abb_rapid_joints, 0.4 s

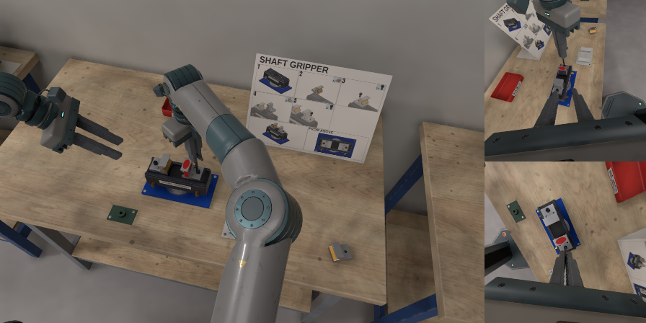R joints 111 -11 -106 56 -62 85 168, 641 166 191, 0 0 -100, 97 -25 0, 5. L joints 96 79 -73 124 -73 69 -4, 523 320 252, 39 -49 -78, -78 -63 0, 35. Torso joints 657. Base. Camera 249 -193 941, 49 27 -83, 51 -86 3
T_ROB_R: MoveAbsJ [111.1,-11.2,-106.1,56.3,-61.9,85.5,167.8], vmax, fine, tool0;
T_ROB_R: g_MoveTo 5.2;
T_ROB_L: MoveAbsJ [96.3,79.3,-73.2,124.0,-73.1,69.3,-4.3], vmax, fine, tool0;
T_ROB_L: g_MoveTo 34.6;
Set_torso [656.8];
Set_base [0.0,0.0,0.0];

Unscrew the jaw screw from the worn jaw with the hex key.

T_ROB_R: MoveAbsJ [110.4,-11.0,-104.9,56.4,-63.1,86.2,157.4], vmax, fine, tool0;
T_ROB_R: g_MoveTo 0.0;
Set_base [0.0,0.1,0.0];
